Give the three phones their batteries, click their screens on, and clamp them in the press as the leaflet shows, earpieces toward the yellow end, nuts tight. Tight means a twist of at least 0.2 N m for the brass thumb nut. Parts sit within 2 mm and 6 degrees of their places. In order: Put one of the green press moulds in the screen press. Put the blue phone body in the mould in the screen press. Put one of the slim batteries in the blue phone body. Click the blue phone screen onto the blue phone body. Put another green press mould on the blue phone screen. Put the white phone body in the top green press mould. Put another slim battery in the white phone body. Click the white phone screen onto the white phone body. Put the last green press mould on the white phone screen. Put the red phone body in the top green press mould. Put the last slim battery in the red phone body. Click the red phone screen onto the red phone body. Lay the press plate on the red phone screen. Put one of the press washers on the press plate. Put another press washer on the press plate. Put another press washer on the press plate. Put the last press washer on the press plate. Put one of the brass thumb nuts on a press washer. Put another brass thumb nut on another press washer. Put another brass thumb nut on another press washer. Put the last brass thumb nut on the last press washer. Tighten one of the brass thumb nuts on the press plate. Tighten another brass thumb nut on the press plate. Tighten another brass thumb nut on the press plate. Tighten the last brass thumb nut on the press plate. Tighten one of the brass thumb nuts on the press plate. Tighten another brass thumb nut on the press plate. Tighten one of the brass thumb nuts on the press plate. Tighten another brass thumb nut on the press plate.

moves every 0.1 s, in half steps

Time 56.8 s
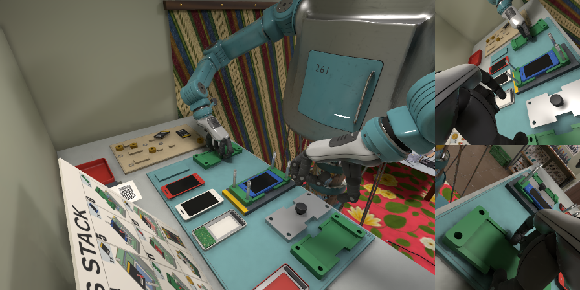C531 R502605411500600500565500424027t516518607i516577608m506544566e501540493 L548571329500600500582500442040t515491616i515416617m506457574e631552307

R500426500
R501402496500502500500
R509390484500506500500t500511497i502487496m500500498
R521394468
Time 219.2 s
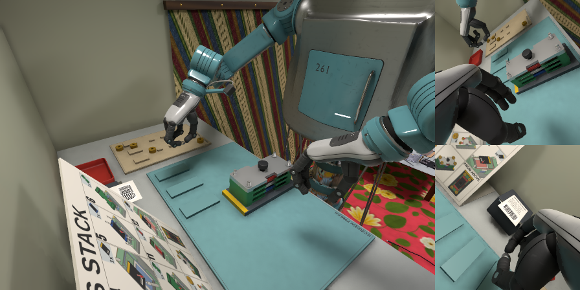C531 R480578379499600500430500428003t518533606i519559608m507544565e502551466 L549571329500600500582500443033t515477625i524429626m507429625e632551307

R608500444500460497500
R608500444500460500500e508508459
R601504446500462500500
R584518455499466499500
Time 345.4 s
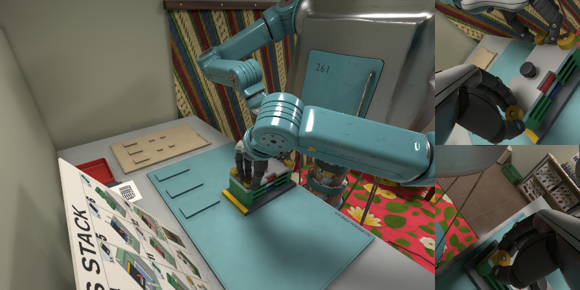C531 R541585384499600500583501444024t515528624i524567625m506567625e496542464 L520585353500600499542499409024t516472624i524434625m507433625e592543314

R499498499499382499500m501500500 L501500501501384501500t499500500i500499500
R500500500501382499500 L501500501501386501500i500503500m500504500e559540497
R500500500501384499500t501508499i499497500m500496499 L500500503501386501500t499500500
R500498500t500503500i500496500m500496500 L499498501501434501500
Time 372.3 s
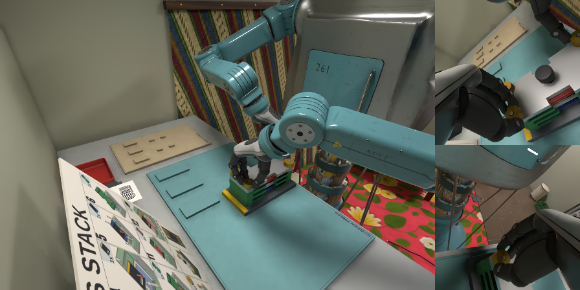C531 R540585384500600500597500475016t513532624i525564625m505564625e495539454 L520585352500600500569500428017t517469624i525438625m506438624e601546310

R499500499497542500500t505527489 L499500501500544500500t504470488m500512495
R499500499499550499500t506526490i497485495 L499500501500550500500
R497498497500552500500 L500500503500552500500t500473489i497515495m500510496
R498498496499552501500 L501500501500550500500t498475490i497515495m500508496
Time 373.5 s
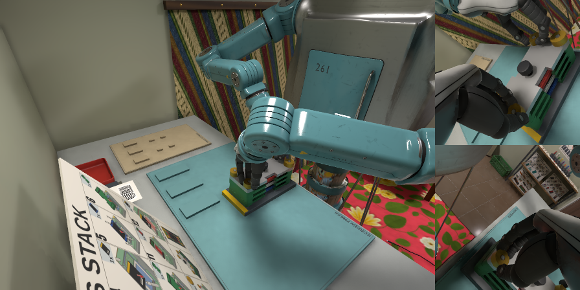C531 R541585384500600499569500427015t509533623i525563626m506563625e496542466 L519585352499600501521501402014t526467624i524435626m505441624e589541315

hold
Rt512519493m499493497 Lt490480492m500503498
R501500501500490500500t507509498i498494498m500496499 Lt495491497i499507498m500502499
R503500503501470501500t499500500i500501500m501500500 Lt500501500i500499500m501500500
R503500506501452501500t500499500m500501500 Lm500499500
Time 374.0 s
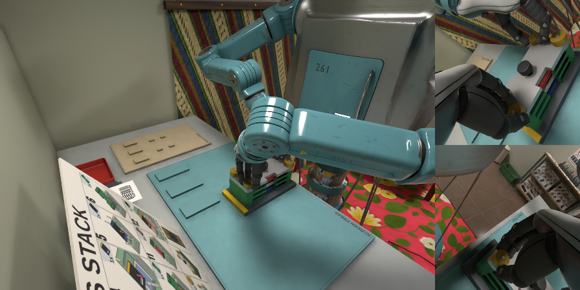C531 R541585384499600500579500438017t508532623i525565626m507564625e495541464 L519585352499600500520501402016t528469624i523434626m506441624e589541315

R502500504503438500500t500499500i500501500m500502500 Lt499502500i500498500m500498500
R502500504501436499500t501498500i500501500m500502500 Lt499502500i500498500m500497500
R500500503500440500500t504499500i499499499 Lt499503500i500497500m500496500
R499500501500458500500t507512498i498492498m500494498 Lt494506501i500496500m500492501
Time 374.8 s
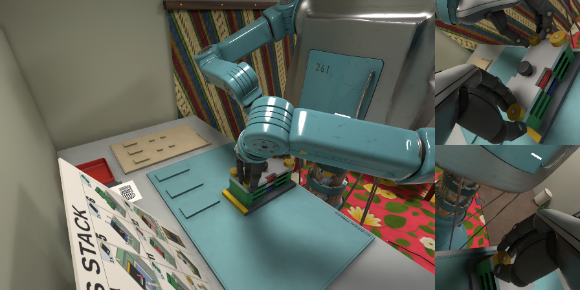C531 R541585384500600500598500481017t513531624i524563625m506565625e495539453 L519585352500600501520501402029t517475625i523430626m506432625e589541315

R500500500501522501500t503524491i498488496m500489496 Lt498500499
R501500501500534500500t503522492i498489496m500491496
R501500501499542499500t504520493i498490497 Lt499500500m500497501
R500500500499548499500i498491497
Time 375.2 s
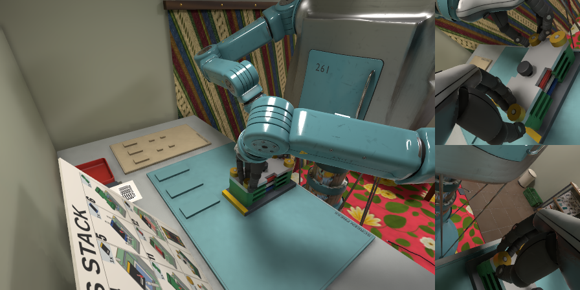C531 R541585385500600500590500457016t509532623i524561625m507566625e495540458 L519585352500600501520501402030t516476624i523430626m507431625e589541315

R501500499500552500500t507519494
R500500497500554500500t509521493i498491497m499488496
R500500497499550501500t511524491i498491497m499487495
R498498496499536501500t513526490i498490496m498485494
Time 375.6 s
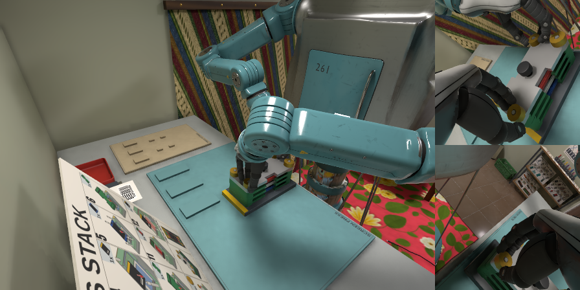C531 R542585385500600500569500428014t503533622i524559624m508566625e496541465 L519585352499600501520501402030t515475624i523430626m507430625e589541315

R496498496500518500500t515525491i498492497
R496498496t517525491
Lm499498501
R500500500500500500500t518523493i498493498m500487495
hold
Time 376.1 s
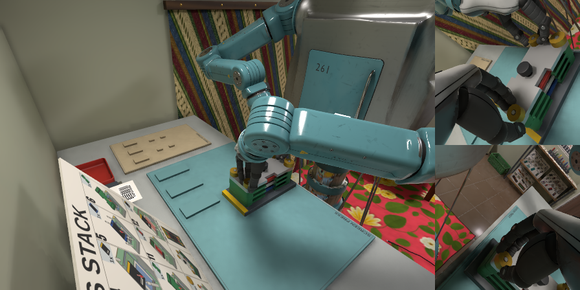C531 R542585385500600501567500425014t504534622i525559624m506566625e496542467 L519585352500600501520501402030t515476624i523430626m506430626e589541315

Rt519523492
hold
hold
R500500500500500500500t520523491i497492497m499486494 Lm500499500
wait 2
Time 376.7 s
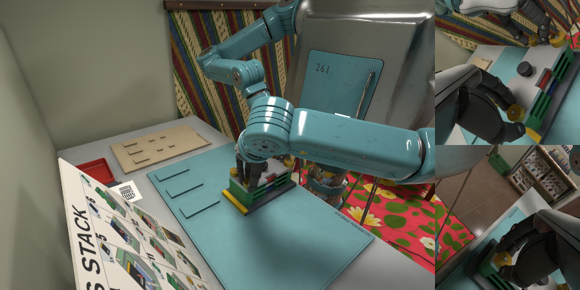C531 R541585385501600501567500426015t506533623i525559625m506566625e496542467 L519585352500600501520501402030t515476624i523430626m506430625e589541315

Rt520524491
Rt508517495i498495498m500490496
Rt493502499i501500500m500497499
Rt487492502i502503501m500501500
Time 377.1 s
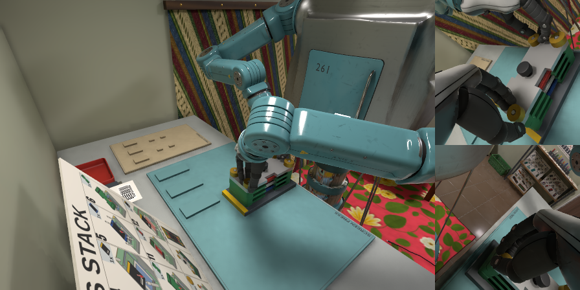C531 R542585385501600501567500426010t522537623i524557624m506566625e496542467 L519585352499600501520501402030t515476624i523430626m506430625e589541315

Rt488492501i501504501m500502500
Rt488493500i501504500m500502500
Rt491497499i500504500m500502500
Rt494494499i500508500m500505500
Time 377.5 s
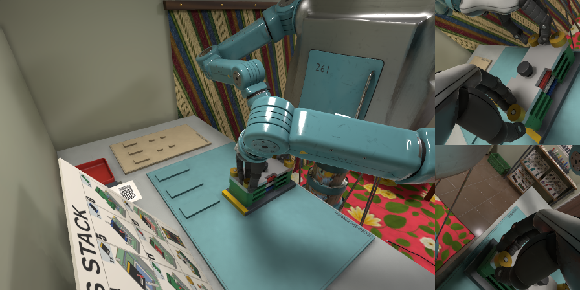C531 R541585385500600501567500425022t509529623i525563625m506569625e496542467 L519585352499600501520501402030t515476624i523430626m507430625e589541315

Rt501495501i500509501
Rt504496501i499506501 Lm500500501
Rt506499501i499502500m501504500
Rm501504500 Lm499500500
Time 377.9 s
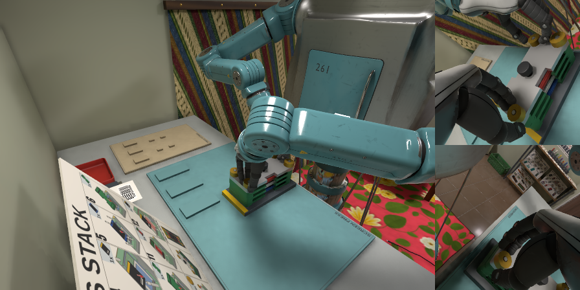C531 R541585385500600500567500425031t513524624i524570625m506571625e496542467 L519585352499600501520501402030t515476624i523430626m507430626e589541315

Rt503500500i499499500m501504501 L500502500
Rm500504501
Rm500504501
Lm500499500
R500496500i500501500m500499501 L500494500t500501500
R496476499t501503500i500499500m500499500 L504476498499498499500m500498500
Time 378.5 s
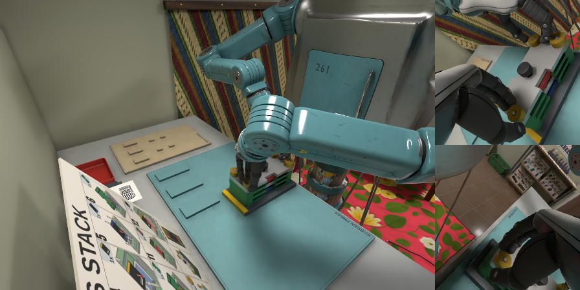C531 R541584385501600500567500425032t515524624i524569625m506573626e496542467 L519584352500600500520501402031t515476624i523430626m506430625e589541315

R483460501499496501500t501507499i500497499m500496499 L520460496499496499500m500499500
R454468509499488501500t500499500i500501500m500497500 L549468488499490499500
R426484513500482500500i500502500 L576484485500484500500m500501500
R411496506501480501500 L587496493500482500500
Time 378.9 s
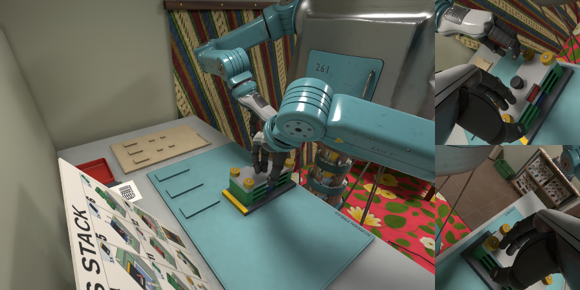C531 R530578386500600500573500432030t515525624i524570625m506570625e493536469 L531578350500600499529500404031t515476624i523430626m506430625e599541308

R412500490501480501500 L588500510501482499500
R423500465500480500500 L580502534501482499500
R436500442500480500500 L565502556501482499500
R454502426500480500500 L546504574500482497500
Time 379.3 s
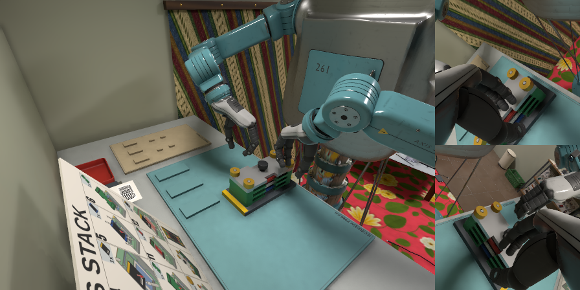C531 R515579378500600500583500444031t515524624i524570625m506570626e492534461 L546579359500600499541499409031t515476624i523431626m506430625e614544304

R469506421500480503500 L531504579501482499500
R484504429500484503500 L519504571500486500500
R492504447500488503500 L511502553500490500500
R496502472 L504500528
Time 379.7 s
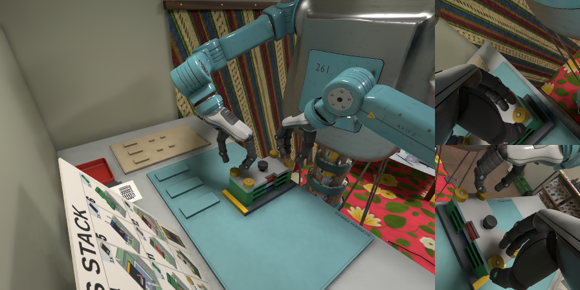C531 R512579364500600500588500453031t515524624i524570625m506570626e495533443 L550579373501600499550499413031t515476624i523430626m506430625e613548307

L500500508
hold
hold
R500508500 L497510500501498501500
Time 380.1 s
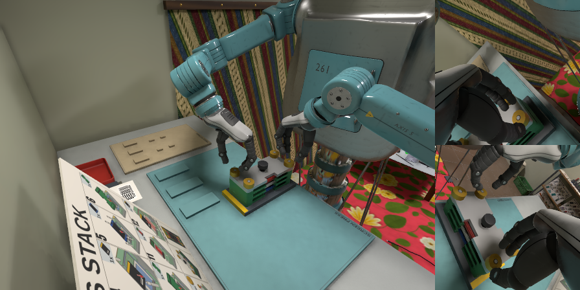C531 R511579364499600500588501453031t515524624i524570625m506570626e495533442 L549579373500600499550499413031t515476624i523430626m506430625e612549308

R501518499 L494520500501496501500
R501522499 L497524500
R501520499 L499522499
R501516501 L499518499
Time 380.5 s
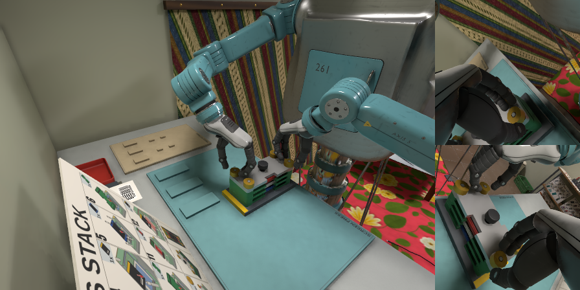C531 R512584364499600500588501453031t515524624i524570625m506570626e496535442 L549584373500600500551500414031t515476624i523431626m506430625e614551309

R501512501t500502500i500498500m500497500 L500512500t500497500i500504500m500503500
R500508500499498499500t500508500i500492500m500494500 L500506500500498500500t500491500i500506500m500508500
R500502500499496499500t500510500i500490500 L499502499t500490500i500506500m500505500
R500500500500498500500t500504500i500495500m500494499 Lt500495500i500507500m500505500
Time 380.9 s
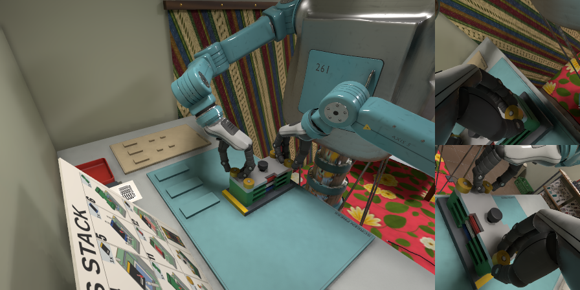C531 R512585364500600499589500454020t515529625i524564626m506566626e496536442 L549585373500600500552500415020t516471625i524435626m506435626e615551309

R500500500501504501500t501503499m500496498 L499500499500504500500t500496499i500504499m500503499
R500500500500514500500t502515495i499493497m500492496 L499500499500512500500t501485494i499509496m500508496
R499500501500524500500t503526490i498488495m499487494e493500523 L499500499500522500500t502474490i498513495m500512494
R499500501500534500500t503529488i498486495m499486494 L500500500500534500500
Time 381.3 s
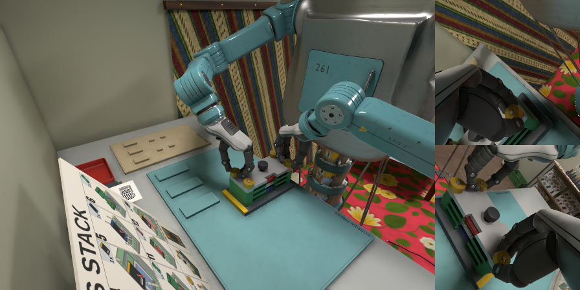C531 R512585364499600500583501444017t514531623i524563625m506564625e496536444 L548585373500600500542500409017t517469624i524436625m506437625e613550309

R500498500500542500500m499485494 L500500500500544500500t501473489i497515495m499512495
R500498500499546499500 L499500501500548500500i497516494m499513494
R500498497499548499500t507527489 L500500500500548500500
R500498497500548500500m499484493 L500498500500548500500
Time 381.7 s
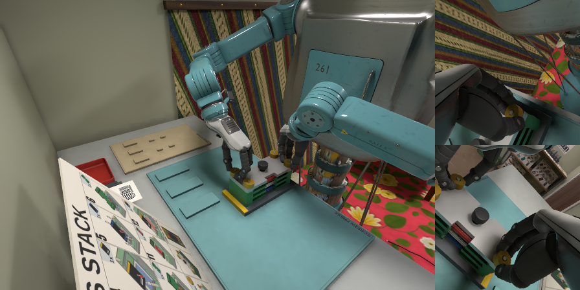C531 R512585364500600500559500419016t511532623i525561625m507564625e494537452 L548585373500600500509500400016t519468624i523436625m505438625e606548310

R500498497500542500500 L501498501500542500500t498473489m500511495
R499498499500526500500t509526490m499485494 L501498501500526500500t497474489
hold
R497498497499504501500t511525491i497490497 Lt496475490i498516495
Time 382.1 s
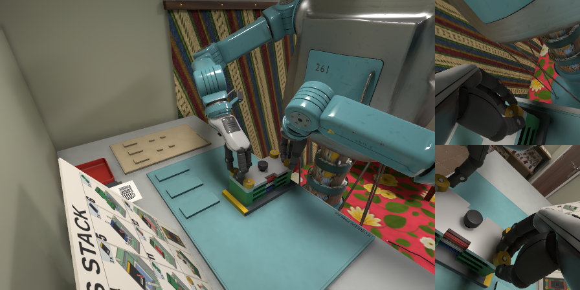C531 R512585364500600500546500411016t510532623i525561625m507564625e494538455 L548585373500600500493500400016t519468624i523436625m505438624e602547311

Rt512524491m499486494
hold
R500500500500500500500t511523491 Lt495476491i498515495m501510496
hold
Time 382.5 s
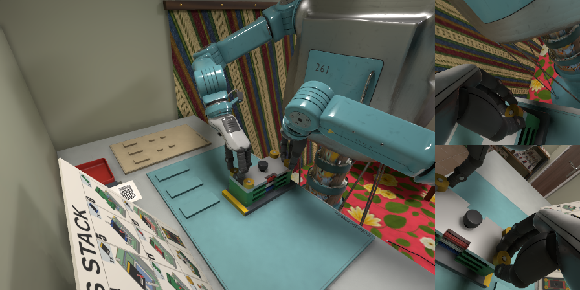C531 R512585364500600500546500411016t511531623i525561625m507564625e494538455 L548585373500600500493500400017t519469624i524436626m505438625e602547311

Lt494476491
Rt512524491 Lt494476490
R500500500500500500500t510520493i497491497m499488495 Lt497479492i498513496m500508496
R499500499500486500500t504509498i499496499m500495498 L500498500500486500500t498491497i499505498m500504498
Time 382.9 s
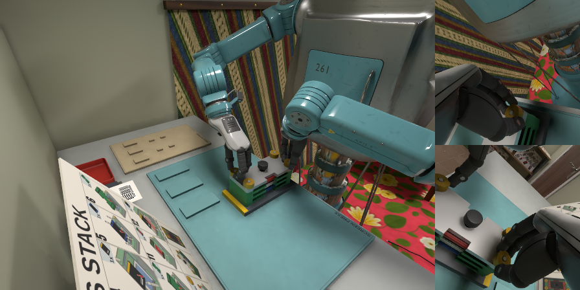C531 R512585364500600499548499412016t512531623i524561625m506564625e494538455 L548585373500600500494500400017t519469624i523436626m506438625e602547311

R499498499501468501500t499500500i500501500m500501500 L500498500500466500500t501500500i500499500m500499500
R499498499501450501500t500499500 L500498500500450500500t500501500
R499500499500438500500t500499500i500501500m500502500 L500500500500438500500t501501500i500498500m500498500
R499500499500438500500t500498500i500501500m500502500 L501500499500438500500t501501500i500497500m500498500
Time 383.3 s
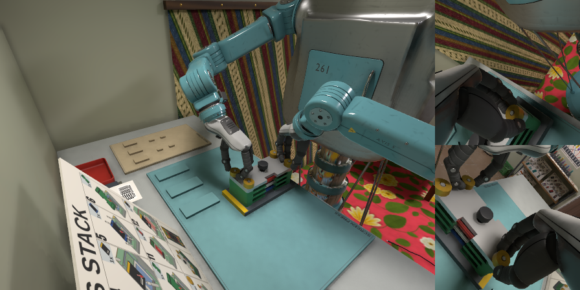C531 R512585364500600500577500436022t512529624i525564626m506566626e495536449 L548585373500600500533500405022t518472624i524434626m506436625e609549309

R500500500500446500500t503503500i499498500m500498500 L501500499501446501500t497500500i500501500m501501500
R500500500500464500500t504515497i498492498m500492498 L500500500501464501500i500501500m501505500
R500500500500482500500t505526492i497486496m499487495 L500500500500484500500i500501500
R500500500500496500500t504530487i497484494m499486493 Lt500491498i500504499m500503498
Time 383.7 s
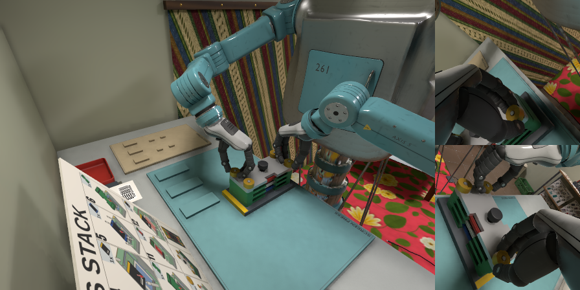C531 R512585364500600499589500455017t514531624i524563625m506564625e496535442 L548585373500600500552500415022t516472625i524434626m507437626e615551309

R500500500501504501500t504528488 L500500500500504500500t501481494i499508497m499506496
R500500500501512501500t504528488m500486494 L500500500500512500500t502477493i499510497m499509496
R500498500500522500500 L500500500500522500500t502479493m499509496
R500498500499534499500i497485495 L499500501500534500500i499510497
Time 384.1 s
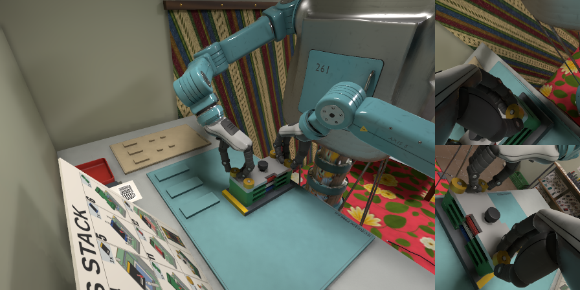C531 R512585364500600500583500445016t512532624i524562625m507564625e496536444 L548585372500600500542500409018t516469624i524435625m506438624e613550308

R500500500500544500500t505527489i497486495 L500500503500544500500i498511497
R501500499500550500500t506526490m499487494e491500540 L501498501500550500500t501479493i498512497m500508497
R500498497499552501500t508525491i497488496m499487495 L501498501500552500500t500476491i498514496m501509496
R497498497499550501500t510524492i498489497 L501500501500550500500t499473489i498515495m500510495
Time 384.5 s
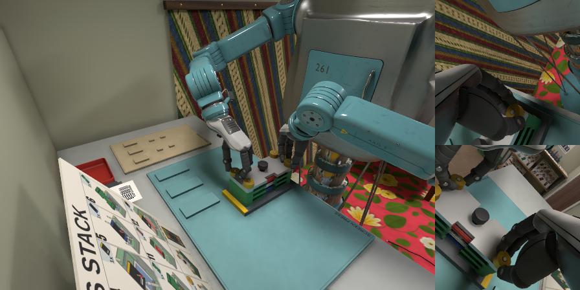C531 R512585364500600500559500419015t507532623i524561625m507564625e494536452 L548585373499600500508500400016t521468624i524435625m506439624e606548309

R499498499500546500500t512523492 L501500501500546500500t498472488i498516494m500511495
R500498500499532499500t512522493i497489496m499489496 L503500503499532499500t495473488
Rt513521494i497490497 Lt494473489
Rt513520494i497492497m498490496
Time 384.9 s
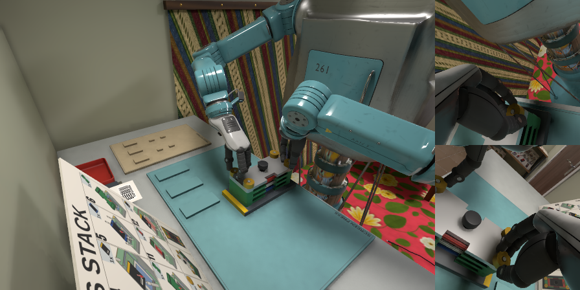C531 R512585364501600500544499410016t509532624i525561625m507564625e494537456 L548585373500600500490500400015t523468624i524435625m505440624e601547311

Rt513519494 Lt492473489m501508496
Rt512518494m499491496 L500500500500500500500
Ri498492497 Lt491474489i498515495
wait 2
R499500499501498501500t510517495 Lt493475490i498514495m500508497
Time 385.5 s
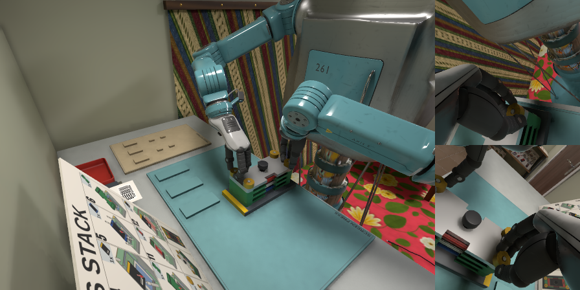C531 R512585364500600500544500410016t511531624i525561625m506564625e494537456 L548585373499600500491500400015t522468624i524435625m505440624e601547311

R499500499501482501500t505508498i499496499m500496499 Lt495488496i499507498m500504498
R499500499500462500500t499500500i499500500m500500501 Lt500501500i501500500m501500500
R499500499500444500500t499499500i500501500m500501500 Li500499500m500499500
R500500500500434500500t499499500i500501500m500502500 Lt500502500i500499500m500498500
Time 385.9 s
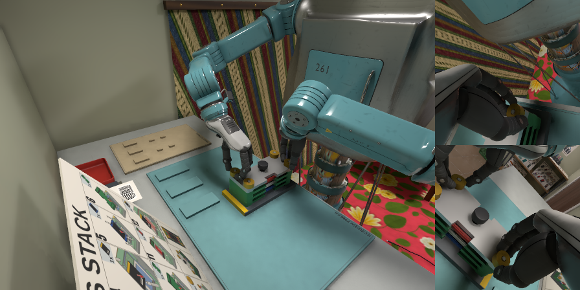C531 R512585364500600500569500427020t511529624i525564626m506565626e494536451 L548585373500600500491500400019t524470624i524434625m505439624e601547311

R499500501500434500500t499498499i500501499m500503499 Lt499501500i500498500m500497500
R500500500500444500500t505506499i498496499m500497499 Lt499503500i500497500m500496500
R500500500500466500500t506517496i497490498m500491497 Lt496505500i500496500m501493500
R500500500501486501500t506528491i497485496m499486495 Lt494504500i500498500m501494501
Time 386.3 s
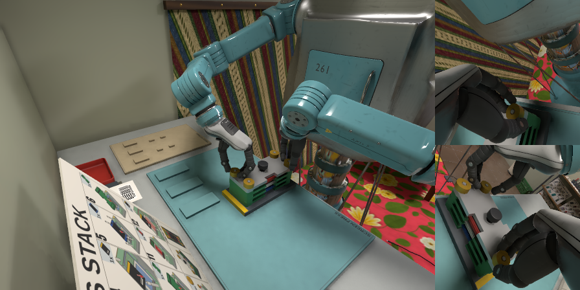C531 R512585364500600500589500454018t513531624i524563626m506564625e496535442 L548585373500600500490500400027t521474624i524430625m506433624e601547311

R500500500501498501500t504528490i498485495m499487495 Lt494503500i500501500
R500500500500504500500t504525491m499488496 Li500501500
R500500500500514500500 Lt498501500
R501500501500526500500t503524491i497487496m500489496
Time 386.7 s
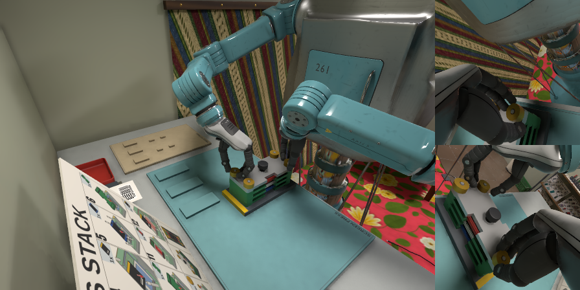C531 R512585364500600500586500449016t512531624i525562625m506564625e496535443 L548585373500600500490500400030t516476624i524431625m506431625e601547311

R501500501500538500500 Lt499500500
R500500500500546500500
R500500500500552500500e491500540
R499500499500554500500t508522492i497490496m500489495
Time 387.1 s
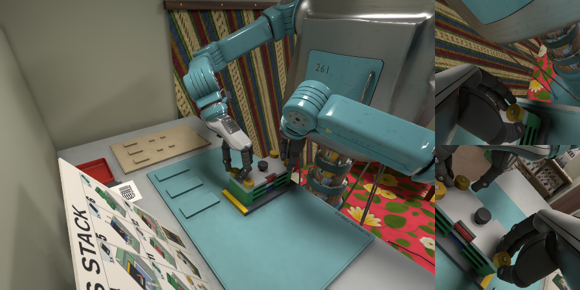C531 R512585364500600500564500423015t506532623i525560625m506565625e494536450 L548585373500600500490500400030t516476624i524431625m506431625e601547311

R499500499499552501500t511520494i498491497
R499500499497546500500t512519495i498492497m499490496
R500500497499528499500t513518495i498491497
hold
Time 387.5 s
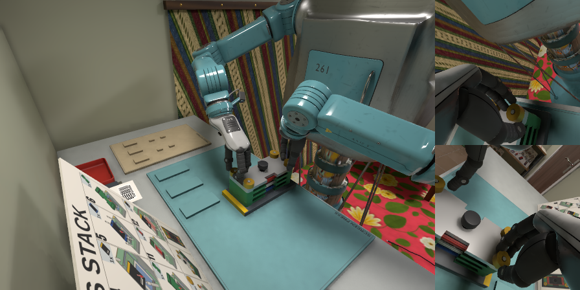C531 R512585364500600500542500409015t507532623i525561625m506564625e494537456 L548585373500600500490500400030t516476624i524431625m506431625e601547311

Rt514518495
Ri497492497m500492497
R500500500500498500500t510514497i498494498m500494498
R500500500500480500500t502505499i499498499m500498499
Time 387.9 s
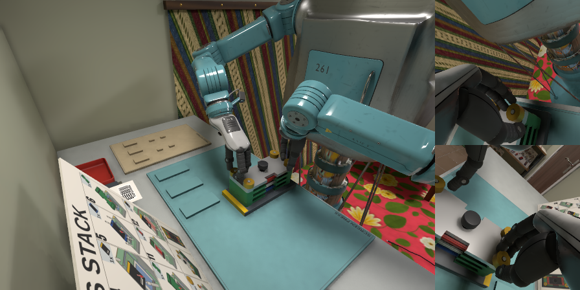C531 R512585364500600499544499410016t509531624i525561625m506564625e494537456 L548585373500600500490500400030t516476624i524431625m506431625e601547311

R500500500501460501500t498500500i501500500m499500500
R500500500501442501500t498499500i500501500m500501500
R499500501500432500500t498499499i500501500m500502500
R499500501500434500500t499499499i500502500m500503500
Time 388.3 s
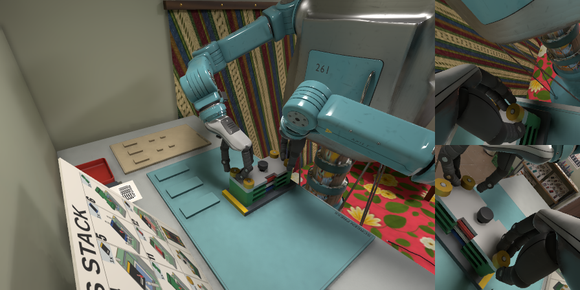C531 R512585364500600500577500436020t507529624i526564626m506566625e494536449 L548585373500600500490500400030t516476624i524431625m506431625e601547311

R499500501500444500500t508505500i498498500m501500500
R499500499500466500500t508512498i498494498m500494498
R499500499500486500500t508522493i497488496m500489496
Rt506531487i497483494m499485494
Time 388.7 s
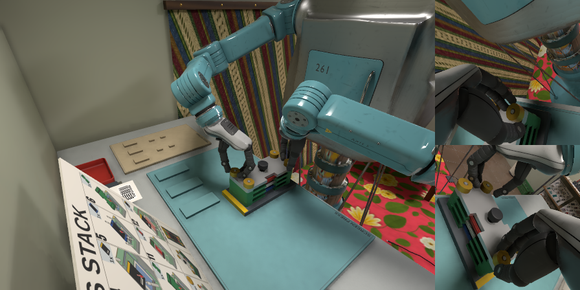C531 R512585364500600499589500455017t512532624i524563625m506565625e496535442 L548585373500600500490500400030t516476624i524431625m506431625e601547311

R501500501501504501500t505530488
R503498500500514500500
R503498500500526500500t505529488i497485495m500488495
R501500499500538500500t505528489i497487495e492500533
